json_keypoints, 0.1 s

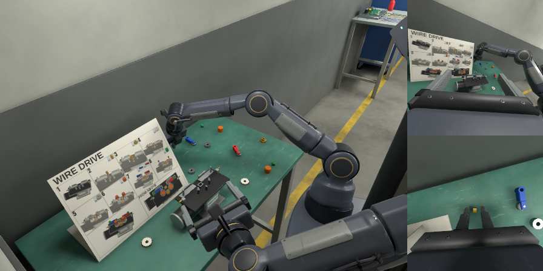R 727 -207 874, 31 -16 -94, -46 -89 0, 25. L 371 235 1144, 65 -73 -21, -68 -69 26, 110. Base. Camera 196 664 1664, 32 -75 -59, -93 -38 -2
{"right": {"points": [690.0, -188.0, 986.3, 737.0, -187.3, 873.6, 716.3, -227.1, 873.6]}, "left": {"points": [292.8, 322.6, 1169.9, 326.6, 190.7, 1160.9, 415.3, 279.7, 1127.5]}, "base": [0.0, 0.0, 0.000]}

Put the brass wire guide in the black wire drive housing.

{"right": {"points": [691.0, -186.9, 985.4, 737.9, -187.2, 872.7, 716.4, -226.5, 872.8]}, "left": {"points": [292.8, 322.6, 1169.8, 326.6, 190.7, 1160.8, 415.2, 279.8, 1127.5]}, "base": [0.1, -0.2, 0.000]}
